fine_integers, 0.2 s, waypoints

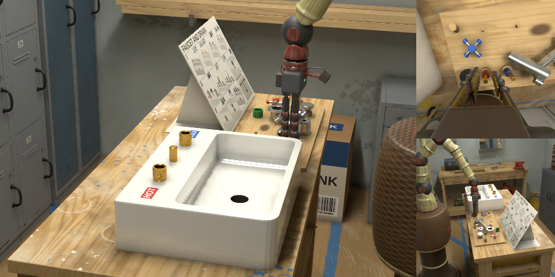R 423 114 928, 0 0 -100, 34 -94 0, 32. Base. Camera -469 1630 1606, 57 -73 -37, -79 -62 2
42328,11392,92820,30909,5452,-5,3192,0,0,0

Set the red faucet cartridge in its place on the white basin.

42332,11384,92763,30909,5455,-8,0,-9,18,1
